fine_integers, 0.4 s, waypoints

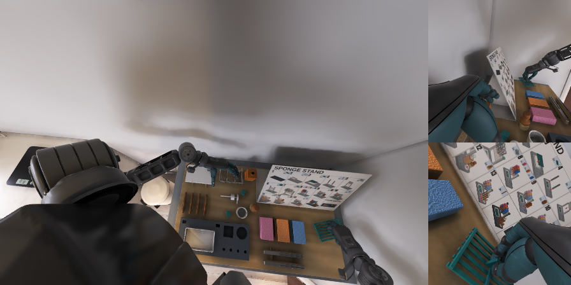R 568 -422 69, 32 -15 -94, 50 87 3, 1, tips 15 38 124, 23 53 126, 6 54 125, -10 42 57. L 299 88 212, -15 -67 -73, -92 36 -15, 96, tips 15 12 123, 21 -106 124, 4 -106 125, -13 -107 122. Base. Camera 197 45 886, 25 30 -92, 77 -64 0
56836,-42191,6944,7250,26931,-899,54,1464,3819,12392,2349,5312,12588,565,5434,12496,-993,4158,5685,29854,8750,21167,13582,-21206,7070,9600,1505,1197,12309,2110,-10567,12423,399,-10621,12530,-1254,-10691,12154,0,0,0

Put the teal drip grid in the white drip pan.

49120,-43699,9280,8362,25570,117,0,1792,5970,11567,2071,4102,12096,525,4548,12041,-992,4217,5566,29727,8745,21123,13586,-21200,7054,9600,1502,1195,12310,2112,-10562,12425,399,-10616,12531,-1257,-10692,12153,-1,10,-1
